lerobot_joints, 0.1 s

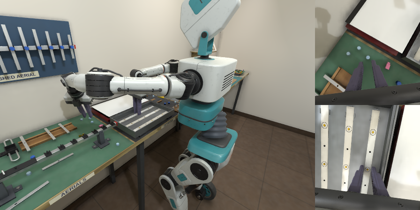R joints 88 -14 -94 65 -91 86 -9, 421 144 832, 0 0 -100, 100 -2 0, 24. L joints 106 64 -116 74 -64 64 -47, 558 416 871, 24 -29 -93, -77 -64 -1, 26. Torso joints 300. Base. Camera -231 754 1306, 56 -71 -42, -78 -63 3
{"right_j1.pos": 87.6, "right_j2.pos": -14.1, "right_j3.pos": -93.8, "right_j4.pos": 65.1, "right_j5.pos": -90.7, "right_j6.pos": 86.1, "right_j7.pos": -9.4, "right_grip.pos": 18, "left_j1.pos": 105.8, "left_j2.pos": 64.0, "left_j3.pos": -116.2, "left_j4.pos": 74.4, "left_j5.pos": -64.0, "left_j6.pos": 64.5, "left_j7.pos": -47.4, "left_grip.pos": 20, "t1.pos": 300.4, "forward.pos": 0.0, "left.pos": 0.0, "turn_left.pos": 0.0}

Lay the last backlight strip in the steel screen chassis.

{"right_j1.pos": 87.7, "right_j2.pos": -13.9, "right_j3.pos": -93.8, "right_j4.pos": 65.6, "right_j5.pos": -90.7, "right_j6.pos": 86.1, "right_j7.pos": -9.1, "right_grip.pos": 18, "left_j1.pos": 105.8, "left_j2.pos": 64.0, "left_j3.pos": -116.2, "left_j4.pos": 74.4, "left_j5.pos": -64.0, "left_j6.pos": 64.5, "left_j7.pos": -47.4, "left_grip.pos": 20, "t1.pos": 300.3, "forward.pos": 0.0, "left.pos": 0.0, "turn_left.pos": 0.0}
